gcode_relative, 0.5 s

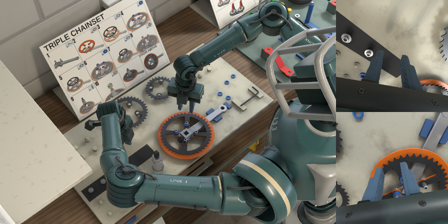R 474 23 71, 0 0 -100, -90 -43 0, 30. L 513 269 63, -5 -11 -99, 41 -91 8, 30. Base. Camera -178 693 1347, 43 -39 -81, -71 -70 -4

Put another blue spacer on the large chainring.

T1 G91 G1 X68.0 Y-63.0 Z-24.6 A0.4 B0.0 C-28.2 S29.5
T2 G91 G1 X-80.8 Y4.4 Z-14.7 A-1.3 B9.3 C33.0 S29.8
